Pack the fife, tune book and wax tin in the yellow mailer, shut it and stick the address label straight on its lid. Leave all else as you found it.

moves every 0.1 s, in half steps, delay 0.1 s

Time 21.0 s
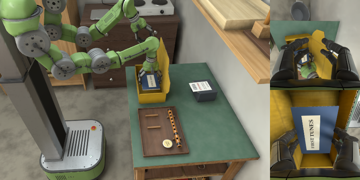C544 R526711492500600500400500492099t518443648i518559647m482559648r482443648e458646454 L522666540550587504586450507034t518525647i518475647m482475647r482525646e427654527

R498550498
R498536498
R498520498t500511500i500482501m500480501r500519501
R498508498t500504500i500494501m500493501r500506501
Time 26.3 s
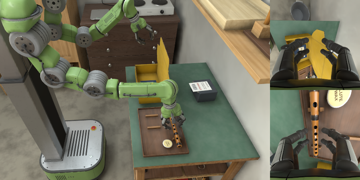C544 R552716414524597502403524492035t518474647i518526647m482525646r482474647e460652420 L522666540550587504586450507034t518525647i518475647m482475647r482525646e427654527

R504518500
R500510500
hold
R498500500
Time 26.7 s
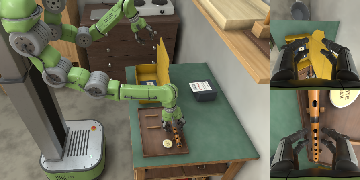C544 R553721414524597502403524492035t518474647i518526647m482525646r482474647e461653419 L522666540550587504586450507034t518525647i518475647m482475647r482525646e427654527

hold
Rt500505500i500495500m500495500r500505500
hold
Rt500505500i500495500m500495500r500505500
Rt500505500i500495500m500495500r500505500
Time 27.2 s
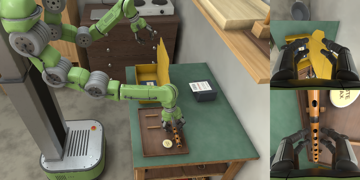C544 R553721414524597502403524492028t518478647i518522647m482522647r482478647e461653419 L522666540550587504586450507034t518525647i518475647m482475647r482525646e427654527

Rt500501500i500499500m500499500r500502500
Rt500505499i500493498m500493498r500507498
Rt500502500i500498500m500498500r500502500
Rt500502499i500497499m500497499r500503499
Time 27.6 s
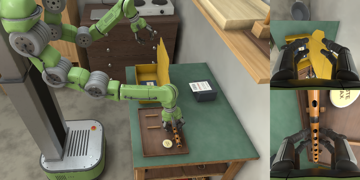C544 R553721414524597502403524492020t518482646i518518646m482518646r482482646e461653419 L522665540550587504586450507034t518525647i518475647m482475647r482525646e427654527

Rt500503498i500495498m500495498r500506498
Ri500494498m500494498
Rt500504499r500506498
hold
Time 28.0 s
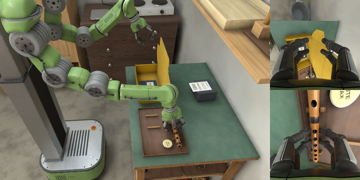C544 R553721414524597502403524492016t518484645i518516645m482516646r482484646e461653419 L522666540550587504586450507034t518525647i518475647m482475647r482525646e427654527

Rm500495499
hold
hold
R496498502
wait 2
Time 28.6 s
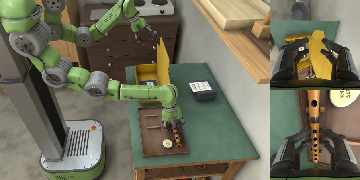C544 R553721414524597502403524492016t518484646i518516646m482516646r482484646e461653420 L522666540550587504586450507034t518525647i518475647m482475647r482525646e427654527

hold
R498486500
R496474502
R484454507
R467440512
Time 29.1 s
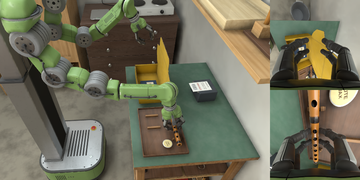C544 R552718415525597502403525492016t518484646i518516646m482516646r482484646e460653420 L522666540550587504586450507034t518525647i518475647m482475647r482525646e427654527

R447428521498500502500
R433426529498500504500
R432432543
R441446555500500504500
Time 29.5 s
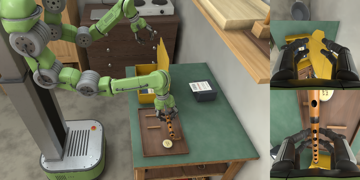C544 R541703419524597501403524492016t518484646i518516646m482516646r482484646e451654422 L522665540550587504586450507034t518525647i518475647m482475647r482525646e427654527

R458466576
R475484595
R483496609
R488498613
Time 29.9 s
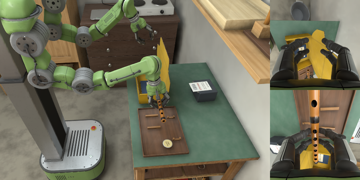C544 R534698436523597501403523492016t518484646i518516646m482516646r482484646e445654427 L522665540550587504586450507034t518525647i518475647m482475647r482525646e427654527

R488498613
R488498611
R488498611
R488498611m500494498r500505499
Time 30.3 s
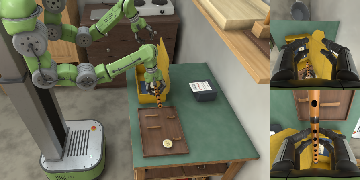C544 R532697460523597501403523492016t518484646i518516646m482516646r482484646e445654436 L522666540550587504586450507034t518525647i518475647m482475647r482525646e427654527

R488498611
R487500609
R487506607
R489510601
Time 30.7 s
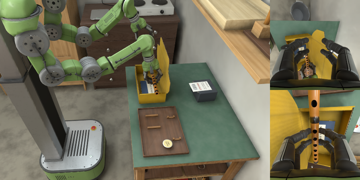C544 R530698483522597501403522492016t518484646i518516646m482516646r482484646e448652446 L522666540550587504586450507034t518525647i518475647m482475647r482525646e427654527

R490512579
R495510550
R497506524
hold
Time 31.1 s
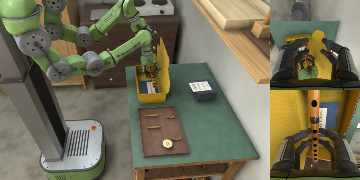C544 R528701498522597501403522492015t518484646i518516646m482516646r482484646e451650454 L522666540550587504586450507034t518525647i518475647m482475647r482525646e427654527

hold
hold
R498498498
hold
R498502498
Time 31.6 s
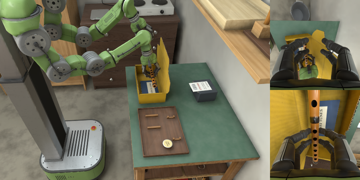C544 R528701498523597501403523492015t518484646i518516646m482516646r482484646e451650454 L522666540550587504586450507034t518525647i518475647m482475647r482525646e427654527

R496510496500500502500
R498526494
R502542494500500502500
R506554496
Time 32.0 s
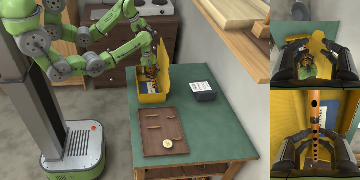C544 R528703498522598501403522492015t518484646i518516646m482516646r482484646e451651454 L522666540550587504586450507034t518525647i518475647m482475647r482525646e427654527

R510556497
R510552499
R508546498
R504532498
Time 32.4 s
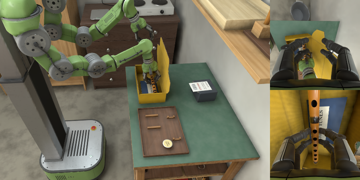C544 R530715497520598501402520492015t518484646i518516646m482516646r482484646e452653455 L522666540550587504586450507034t518525647i518475647m482475647r482525646e427654527

R500518498
R498510498t500501500i500498500m500497499r500503499
Rt500499500i500499500m500499500r500501500
Ri500501500m500501500r500499500
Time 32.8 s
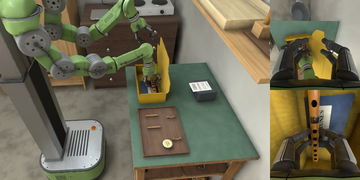C544 R531720497521598501402521492016t518484646i518516646m482516646r482484646e453654455 L522666540550587504586450507034t518525647i518475647m482475647r482525646e427654527

Rt500499500i500502500m500502500r500498500
Rt500498500i500503500m500502500r500498500
Rt500497500i500503500m500503500r500497500
Rm500503500
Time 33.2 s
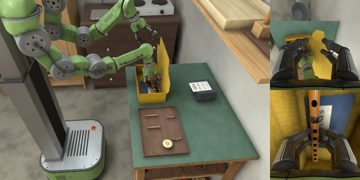C544 R531721497521598501403521492020t518482646i518518646m482518646r482482646e453654455 L522666540550587504586450507034t518525647i518475647m482475647r482525646e427654527

Rm500503500
Rm500501500
hold
hold
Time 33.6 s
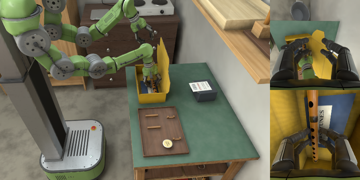C544 R531720497521598501403521492024t518480646i518520646m482520646r482480646e453654455 L522666540550587504586450507034t518525647i518475647m482475647r482525646e427654527

hold
hold
Rm500501500
R498500496
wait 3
R498488498t500495500i500506500m500507501r500494500
R494474496t500488500i500514500m500515501r500488500
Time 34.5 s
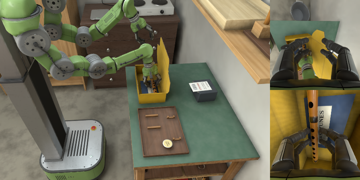C544 R531721497521598501403521492024t518480646i518520646m482520646r482480646e453654455 L522666540550587504586450507034t518525647i518475647m482475647r482525646e427654527

R486450493t500484500i500518500m500518500r500483500
R475430485500498500500t500487500m500513500r500486500
R471422471498492496500
R470428459498486492500
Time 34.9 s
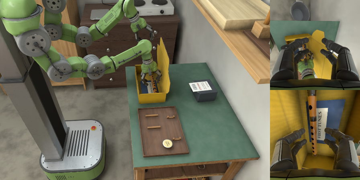C544 R528712496521598502403521492056t518464646i518536646m482537646r482465647e450654453 L522666540550587504586450507034t518525647i518475647m482475647r482525646e427654527

R473440445495480486500i500501501
R481454433493474484500
R488470419489470485500
R495480408485468485500
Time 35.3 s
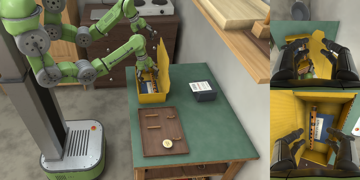C544 R523699486530595503407530478062t518462646i518539647m482539647r482461647e440657445 L522666540550587504586450507034t518525647i518475647m482475647r482525646e427654527

R501490398481468485500
R505494392479470487500
R504496390479470487500
R504498388479470487500
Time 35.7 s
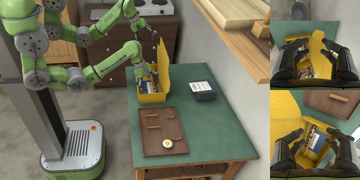C544 R524696465540592500418535454062t518461646i518539647m482539647r482461647e431661435 L522666540550587504586450507034t518525647i518475647m482475647r482525646e427654527

R504498388479470487500
R504498388477470489500
R508500389477472489500
R513502391477472489500
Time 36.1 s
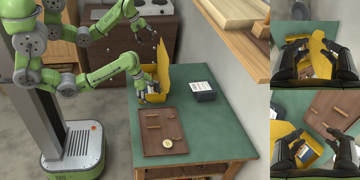C544 R525696439549587496436532430061t518461646i518539647m482539647r482461647e422663427 L522665540550587504586450507034t518525647i518475647m482475647r482525646e427654527

R519506393474476491500
R523512395472480493500
R529514394470482494500
R529516396470482494500
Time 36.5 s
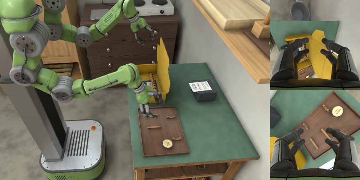C544 R529697419554584491450523417061t518461646i518539647m482539647r482461647e421664424 L522665540550586504586450507034t518525647i518475647m482475647r482525646e427654527

R531514398470482494500
R527516405472484495500
R522512425476488497500
R513508447484492497500
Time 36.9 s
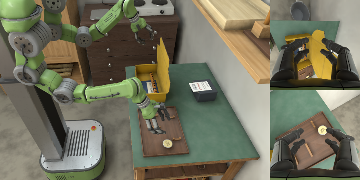C544 R536700398558579482462507408061t518461646i518539647m482539647r482461647e424665421 L522666540550587504586450507034t518525647i518475647m482475647r482525646e427654527

R507504474492496498500
R502498492496498498500
hold
hold
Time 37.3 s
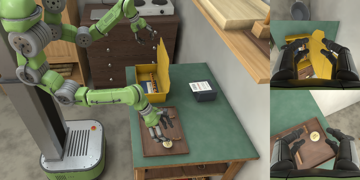C544 R538701390560577478466500406061t518461646i518539647m482539647r482461647e426666420 L522666540550587504586450507034t518525647i518475647m482475647r482525646e427654527

hold
hold
R498500502
hold
hold
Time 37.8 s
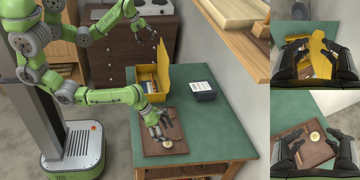C544 R538701391560577478466500406061t518461646i518539647m482539647r482461647e426666420 L522666540550587504586450507034t518525647i518475647m482475647r482525646e427654527

hold
R506510500
R514522495
R522538493
R526548491
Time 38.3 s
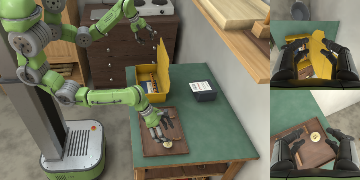C544 R540705390560577478466500406061t518461646i518539647m482539647r482461647e428666420 L522665540550586504586450507034t518525647i518475647m482475647r482525646e427654527

R524552493
R516546495
R508540498
R502534498
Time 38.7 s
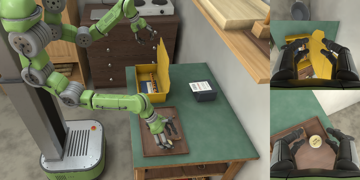C544 R544714389560577478466500406061t518461646i518539647m482539647r482461647e431667419 L522666540550587504586450507034t518525647i518475647m482475647r482525646e427654527

R500524498
R500516500
R500508500
hold
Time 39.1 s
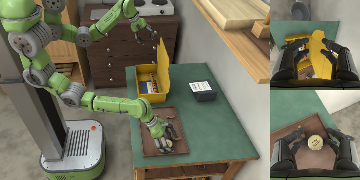C544 R545720388560577478466500406061t518461646i518539647m482539647r482461646e432668419 L522665540550586504586450507034t518525647i518475647m482475647r482525646e427654527

Rt500503500i500497499m500497500r500503500
Rt500508500i500492499m500492500r500508500
Rt500512500i500488500m500488500r500512500
Rt500511500i500488500m500488500r500512500
